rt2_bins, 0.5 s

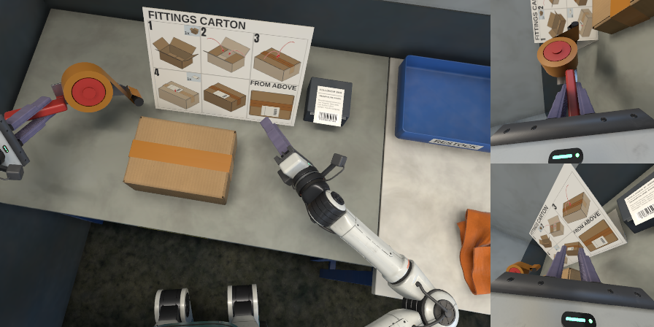R 598 -228 163, 87 38 -32, -9 -51 -85, 30. L 656 304 219, 80 -35 -48, -52 0 -86, 22. Base. Camera 268 -148 995, 27 -1 -96, -6 -100 0

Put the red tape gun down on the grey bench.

0 128 70 99 172 130 96 195 132 120 104 96 148 165 255 128 128 128
